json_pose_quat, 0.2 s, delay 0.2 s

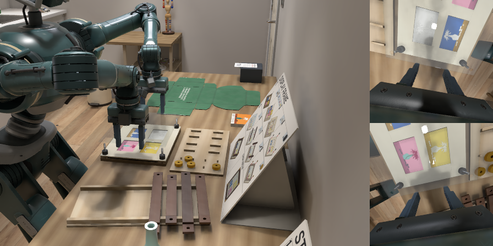R 326 -85 76, 0 -2 -100, 100 0 0, 60. L 326 195 77, 0 2 -100, -100 0 0, 60. Base. Camera 660 -1060 588, -16 90 -40, 99 17 0
{"right": {"position": [0.326, -0.085, 0.076], "rotation": [0.005, 0.707, 0.707, -0.008], "gripper": 0.060}, "left": {"position": [0.326, 0.195, 0.077], "rotation": [0.007, -0.707, 0.707, 0.005], "gripper": 0.060}, "base": [0.000, 0.000, 0.000]}

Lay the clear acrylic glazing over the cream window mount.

{"right": {"position": [0.327, -0.078, 0.074], "rotation": [-0.001, 0.707, 0.708, 0.002]}, "left": {"position": [0.326, 0.191, 0.075], "rotation": [0.002, -0.706, 0.708, 0.000]}}
